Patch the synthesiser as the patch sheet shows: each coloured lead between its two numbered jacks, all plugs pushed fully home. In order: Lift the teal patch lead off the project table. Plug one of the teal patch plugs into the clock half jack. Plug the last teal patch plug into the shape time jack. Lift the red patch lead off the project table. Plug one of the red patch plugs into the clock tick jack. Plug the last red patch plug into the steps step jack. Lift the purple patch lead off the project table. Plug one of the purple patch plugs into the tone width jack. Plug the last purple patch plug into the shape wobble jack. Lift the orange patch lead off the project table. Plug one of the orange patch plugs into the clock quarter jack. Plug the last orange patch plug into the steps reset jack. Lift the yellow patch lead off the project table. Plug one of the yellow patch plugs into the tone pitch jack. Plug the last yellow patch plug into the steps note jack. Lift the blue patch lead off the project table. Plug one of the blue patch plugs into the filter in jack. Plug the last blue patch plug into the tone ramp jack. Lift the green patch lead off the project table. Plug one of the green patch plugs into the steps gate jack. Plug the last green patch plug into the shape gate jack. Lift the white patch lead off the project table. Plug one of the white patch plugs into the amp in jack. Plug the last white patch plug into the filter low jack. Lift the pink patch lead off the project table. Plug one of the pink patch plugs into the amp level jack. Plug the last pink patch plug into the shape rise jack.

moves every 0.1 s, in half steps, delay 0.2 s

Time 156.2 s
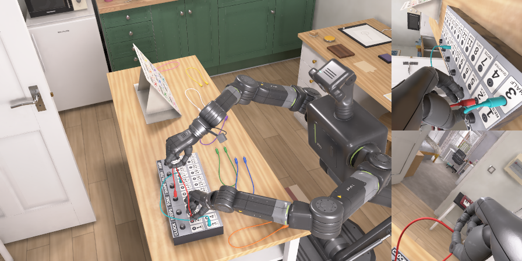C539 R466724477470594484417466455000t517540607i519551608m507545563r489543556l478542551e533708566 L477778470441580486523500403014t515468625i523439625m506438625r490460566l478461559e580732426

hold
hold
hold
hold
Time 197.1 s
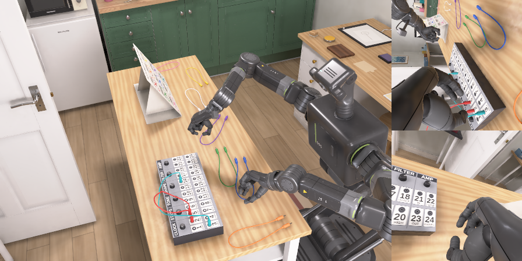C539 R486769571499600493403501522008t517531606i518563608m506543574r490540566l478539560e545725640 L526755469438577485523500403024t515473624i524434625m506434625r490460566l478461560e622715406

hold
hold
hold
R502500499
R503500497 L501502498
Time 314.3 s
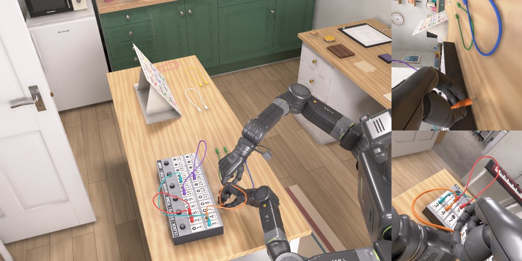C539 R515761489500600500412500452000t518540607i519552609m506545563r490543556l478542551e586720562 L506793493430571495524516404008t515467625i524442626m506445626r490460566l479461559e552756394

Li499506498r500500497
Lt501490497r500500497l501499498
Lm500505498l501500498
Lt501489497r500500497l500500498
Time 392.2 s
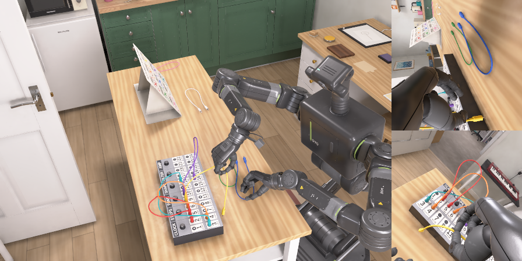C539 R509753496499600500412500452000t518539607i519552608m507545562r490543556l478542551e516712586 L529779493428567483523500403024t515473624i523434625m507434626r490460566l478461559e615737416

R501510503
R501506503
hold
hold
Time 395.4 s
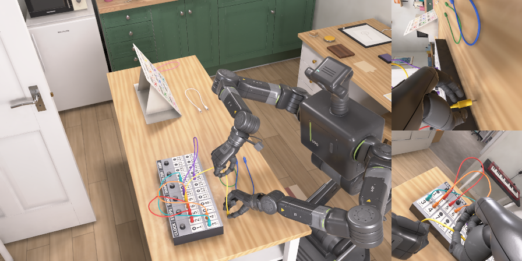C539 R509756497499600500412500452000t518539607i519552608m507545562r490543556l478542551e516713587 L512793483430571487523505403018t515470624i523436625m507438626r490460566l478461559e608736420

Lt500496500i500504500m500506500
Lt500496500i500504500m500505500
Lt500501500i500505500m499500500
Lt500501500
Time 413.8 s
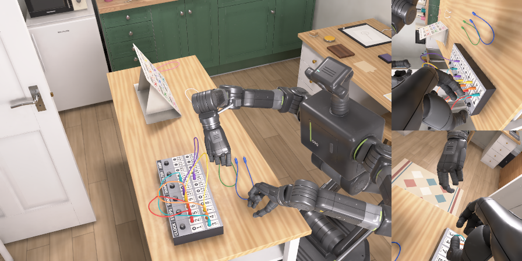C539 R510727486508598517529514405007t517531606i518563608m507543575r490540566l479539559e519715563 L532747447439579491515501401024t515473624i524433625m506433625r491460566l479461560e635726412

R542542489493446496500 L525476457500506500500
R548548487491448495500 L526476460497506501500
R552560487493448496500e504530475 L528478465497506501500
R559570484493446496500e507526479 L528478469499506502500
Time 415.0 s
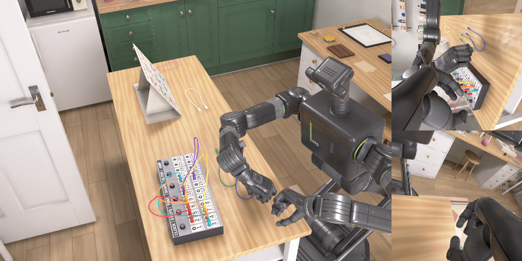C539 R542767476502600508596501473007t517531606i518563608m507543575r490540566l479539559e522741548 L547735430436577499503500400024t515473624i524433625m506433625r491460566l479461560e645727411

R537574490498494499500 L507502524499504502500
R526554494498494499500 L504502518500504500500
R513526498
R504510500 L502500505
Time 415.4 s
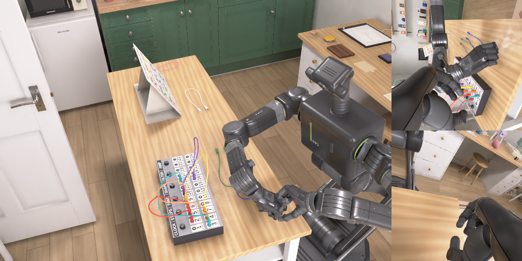C539 R551786473502600508598500481007t517531606i518563608m507543575r490540566l479539559e524751545 L549735434435576500499500400024t515473624i524433625m506433625r491460566l479461560e647727411

hold
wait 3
R498500504
L500500504
R498502504
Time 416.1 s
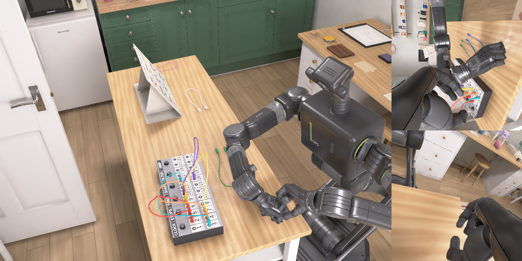C539 R553789472502600507598500482007t517531606i518563608m507543575r490540566l479539559e525753545 L549735435436577501499500400024t515473624i524433625m506433625r491460566l479461560e646727411

hold
hold
R501500503
B499497500
B497487500
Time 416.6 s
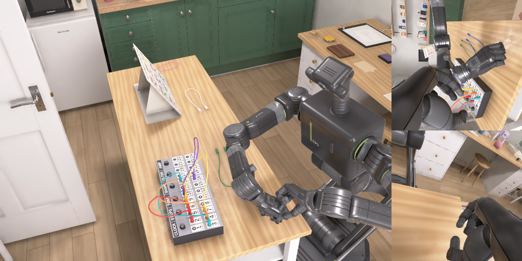C539 R552789472502600507598500482007t517531606i518563608m507543575r490540566l479539559e524753545 L549735435436577501499500400024t515473624i524433625m506433625r491460566l479461560e646727411

B494472501
B490458501
B487448501
B486443501
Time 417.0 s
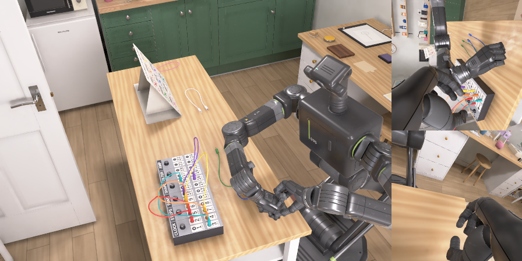C539 R550789479501600508598500482007t517531606i518563608m507543575r490540566l479539559e523753551 L547735442436577501499501400024t515473624i524433625m506433625r491460566l479461560e645727416

B486441501
B487445501
B489452501
B492463501
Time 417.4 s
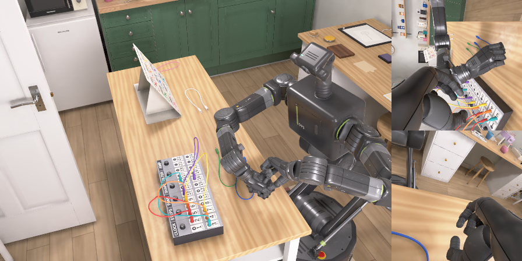C539 R543789503502600507598499482007t517531606i518563608m507543575r490540566l479539559e516753573 L540734467436577501499500400024t515473624i524433625m506433625r491460566l479461560e639727439

B494475500
hold
hold
hold
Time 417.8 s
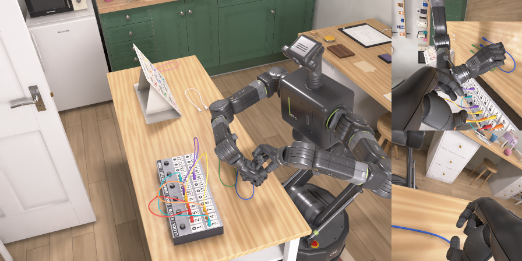C539 R539789517502600507598499483007t517531606i518563608m507543575r490540566l479539559e512753589 L536734481436577500499500400024t515473624i524433625m506433625r491460566l479461560e634727455

hold
hold
hold
hold
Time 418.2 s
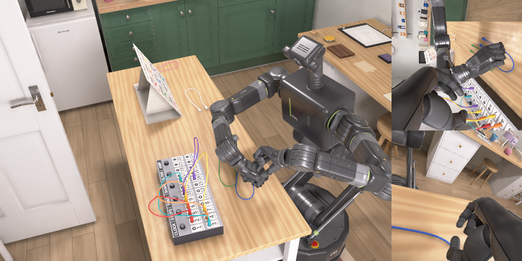C539 R540789516502600508599500483007t517531606i518563608m507543575r490540566l479539559e512753589 L537735479436577501499501400024t515473624i524433625m506433625r491460566l479461560e634727455

hold
hold
hold
R501504503
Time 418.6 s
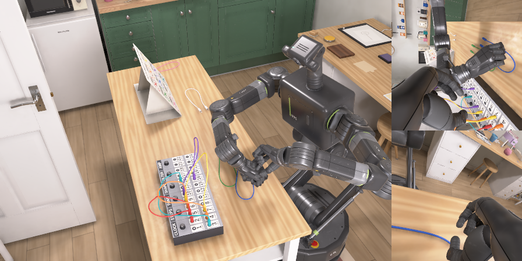C539 R540789516502600507598500483007t517531606i518563608m507543575r490540566l479539559e512753589 L537735480436577501499500400024t515473624i524433625m506433625r491460566l479461560e634727456

R502520501
R503540499500502500500
R504556497
R504560497499502502500
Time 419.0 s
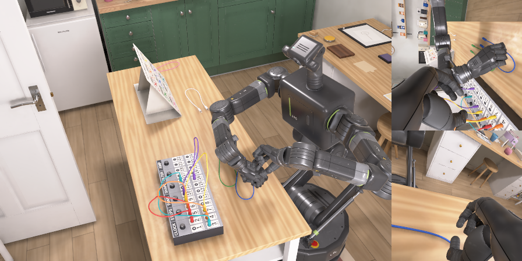C539 R540793516502600507598500482007t517531606i518563608m507543575r490540566l479539559e512755589 L537735480436577501499500400024t515473624i524433625m506433625r491460566l479461560e634727456

R503550499
R502532501
R501522503
R501514503
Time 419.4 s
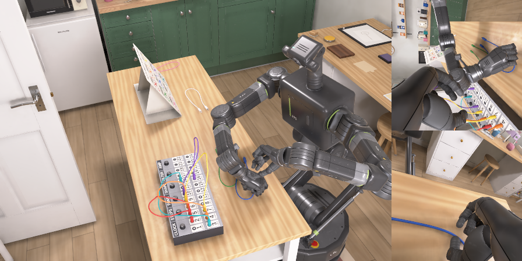C539 R540802515501600507598500481007t517531606i518563608m507543575r490540566l479539559e513760589 L537735480436577501499500400024t515473624i524433625m506433625r491460566l479461560e634727456

hold
hold
Rt500505500i500495500
R501504503
R501506503
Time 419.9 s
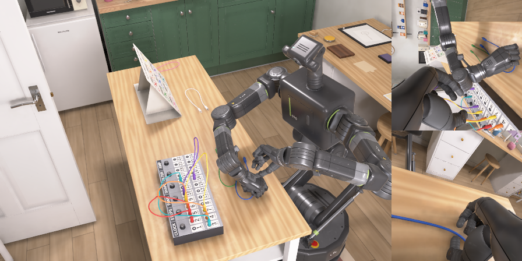C539 R540804515501600507598500481007t517531606i518563607m507543575r490540566l479539559e513761589 L537735480436577501499500400024t515473624i524433625m506433625r491460566l479461560e634727456

Ri500496500
Ri500496500
Rt500501501i500496501
Rt500502501i500496501
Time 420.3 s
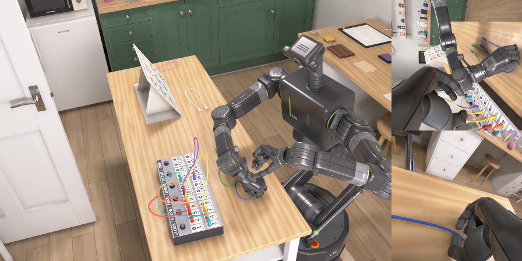C539 R540804515501600507598500481000t517536606i518558607m507543575r490540566l479539559e514761589 L537735480436577501499500400024t515473624i524433625m506433625r491460566l479461560e634727456

Rt500503501i500496501
Rt500503500i500496500
R499504502t500504500i500496500
Rt500504500i501495499
Rt500504500
Rt501504497i501495497m500501499r500500499
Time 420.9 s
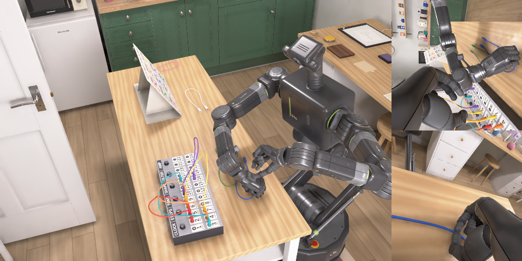C539 R540804515501600507598500481000t517539607i519552609m507543575r490540566l479539559e514761589 L537735480436577501499500400024t515473624i524433625m506433625r491460566l479461560e634727456

Rt502513492i503488492m500500497r500500497l500500498
Rt503520486i504482486
Rt504522485i505480485m500500497r500500497l500500497
Rt503522485m500500497r500500497
Rt503521485m500500497r500500497l501501498
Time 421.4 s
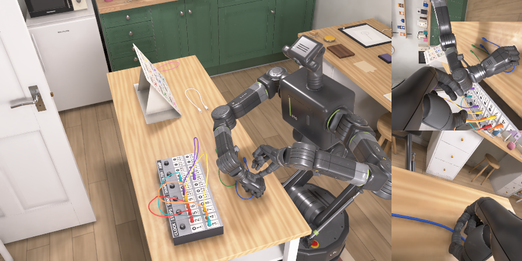C539 R540804515501600507598500481000t518539607i519552608m507543572r490540564l479539558e514761589 L537735480436577501499500400024t515473624i524433625m506433625r491460566l479461560e634727456

Rm500500497r500500497l501501498
Rm500500497r500500497l501501498
Rm500500497l500500498
Rm500500497r500501497l500500498
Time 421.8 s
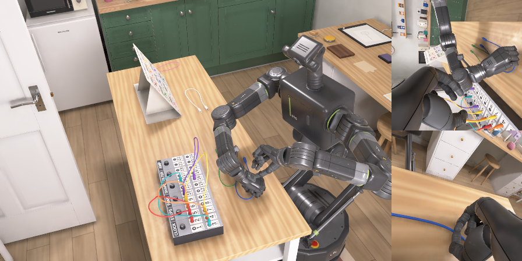C539 R540804515501600507598500481000t518539607i519551608m507543568r490540560l479540555e514761589 L537735480436577501499500400024t515473624i524433625m506433625r491460566l479461560e634727456

Rm500500497l500500498
R500498504l500501498
R500488504m500501498r499501499
R501460503
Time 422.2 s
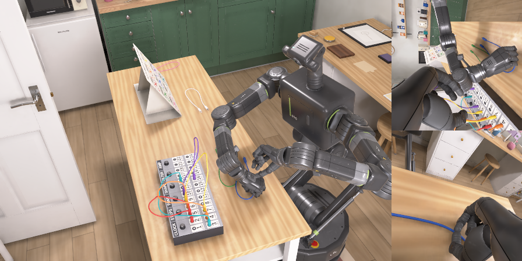C539 R540804515501600507598500481000t518539607i519551608m507544564r490541557l479541552e513761589 L537735480436577501499500400024t515473624i524433625m506433625r491460566l479461560e634727456

R502426501i505481484r499501499l500501499
R501424503t504522484r500501499
R503460504
Rr500501499
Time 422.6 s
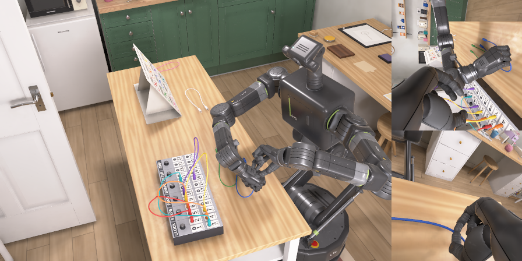C539 R540792515501600507598500481000t518539607i519551608m507545563r490542556l478542551e512756589 L537734480436577501499500400024t515473624i524433625m506433625r491460566l479461560e634727456

hold
hold
hold
hold
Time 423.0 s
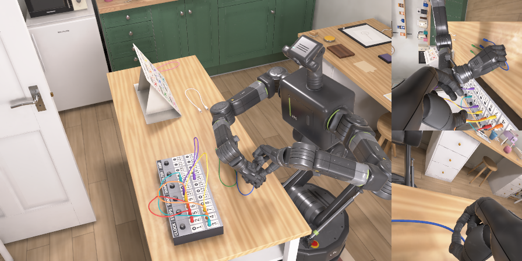C539 R540791515501600507598500481000t518539607i519551608m507545563r490543556l478542551e512755589 L537735480436577501499500400024t515473624i524433625m506433625r491460566l479461560e634727455

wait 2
R500500504
R492492514498500499500
R484482525
R476472537499500497500e479482530
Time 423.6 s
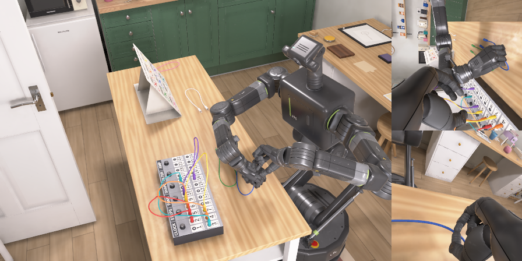C539 R540790516501600507598500481000t518539607i519551608m507545563r490543556l478542551e512755589 L537735480436577501499500400024t515473624i524433625m506433625r491460566l479461560e634727456

R469464545499500497500
R465462547497500496500
R467462548
R468464546499500497500
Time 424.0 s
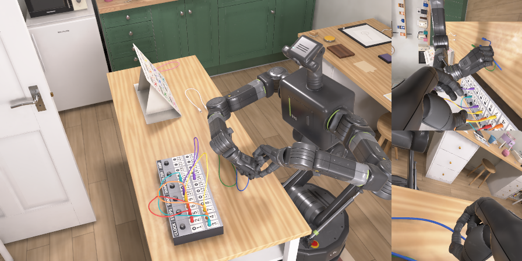C539 R534784523503600506598498481000t518539607i519551608m507545563r490543556l478542551e508753595 L537735480436577501499500400024t515473624i524433625m506433625r491460566l479461560e634727455

R468462546499500497500
R467462548499500497500
R468462546499500497500
R472458544499500497500e489478533
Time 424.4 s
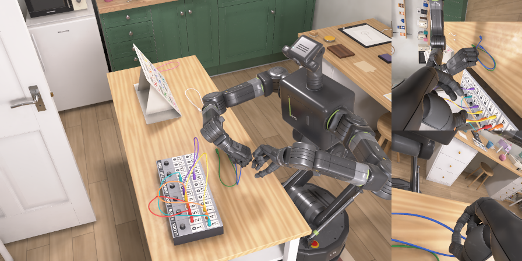C539 R526775533505600504598496481000t518539607i519551608m507545563r490543556l478542551e503750605 L537735480436577501499500400024t515473624i524433625m506433625r491460566l479461560e634727455

R474454540499500497500e490470527
R477448535497500496500
R479444530497500496500
R485440524497500496500
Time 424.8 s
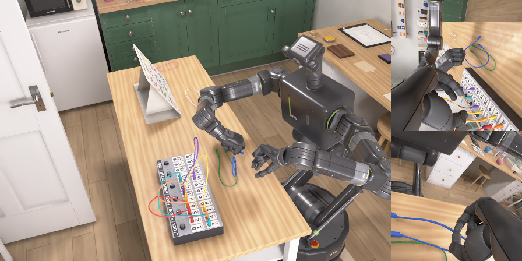C539 R521766540507600503598494481000t518539607i519551608m507545563r490543556l478542551e501747611 L537735480436577501499500400024t515473624i524433625m506433625r491460566l479461560e634727456

R490438519497500496500
R491436516497500496500
R490436515497502496500
R491434516500500496500e504452497
